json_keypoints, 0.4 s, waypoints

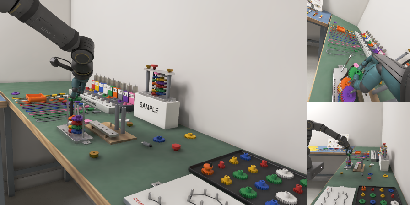R 469 166 130, -17 21 -96, 65 76 5, 6, tips 15 26 90, 15 51 92, 6 37 56. Base. Camera 122 -702 333, 61 76 -22, 79 -61 7
{"arm": {"points": [489.0, 141.0, 245.3, 460.5, 156.0, 129.0, 477.2, 175.5, 130.2], "thumb": [15.3, 25.7, 89.8], "index": [14.9, 51.1, 92.0], "middle": [5.7, 36.9, 55.9]}, "base": [0.0, 0.0, 0.000]}

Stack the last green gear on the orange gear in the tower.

{"arm": {"points": [489.1, 140.4, 233.2, 461.7, 156.7, 117.0, 476.0, 173.5, 118.1], "thumb": [15.5, 27.8, 88.8], "index": [15.0, 48.7, 90.8], "middle": [5.7, 36.9, 56.0]}, "base": [0.0, -0.2, 0.000]}
